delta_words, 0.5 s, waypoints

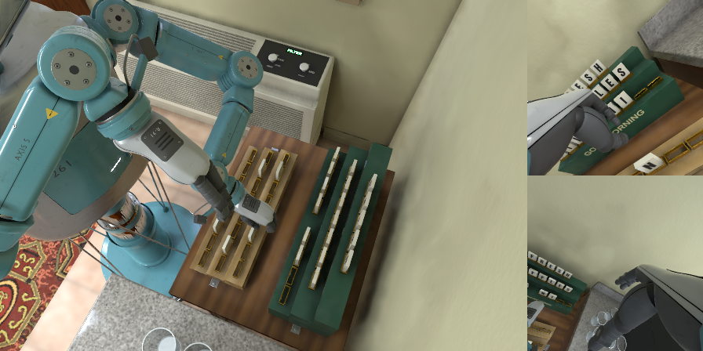R -107 512 244, 0 100 0, 80 0 -60, 96, tips 15 -12 123, 21 106 124, 4 106 125. L -19 973 343, 12 99 -4, -94 13 31, 8, tips 15 -30 125, 15 -64 125, 6 -43 73. Base. Camera 1148, -2 89 45, 100 2 0

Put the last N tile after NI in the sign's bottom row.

R right 0 L left 29 down 68 away 18 tipaway 0 open 1t500500500i500500501m500499501 B500500500
